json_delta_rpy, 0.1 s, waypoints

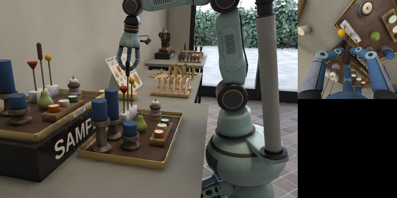R 395 -113 254, 11 -8 -99, 5 100 -8, 15, tips 0 -17 146, 13 8 146, -13 8 145. Base. Camera 391 941 428, -8 -95 -29, -100 8 1

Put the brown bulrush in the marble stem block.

{"arm": {"position": {"x": 5.0, "y": -0.4, "z": -15.0}, "rotation": {"roll": -0.1, "pitch": -0.4, "yaw": 0.0}, "grip": 0.01, "thumb": {"thumb_x": 0.0, "thumb_y": 3.1, "thumb_z": -1.4}, "index": {"index_x": -2.3, "index_y": -1.7, "index_z": -1.0}, "middle": {"middle_x": 1.9, "middle_y": -0.9, "middle_z": -1.5}}, "base": {"forward": -0.7, "left": 0.2, "turn_left": 0.0}}
